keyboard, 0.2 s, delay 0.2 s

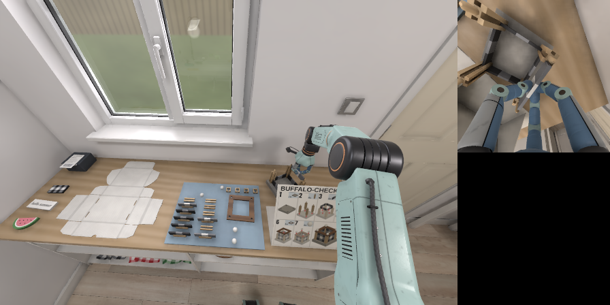R 384 657 541, 0 100 2, 93 -1 37, 0, tips 0 -10 146, 4 5 146, -5 5 144. Base. Camera 790, 0 69 73, 100 0 0

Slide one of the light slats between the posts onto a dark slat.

> f20 z51
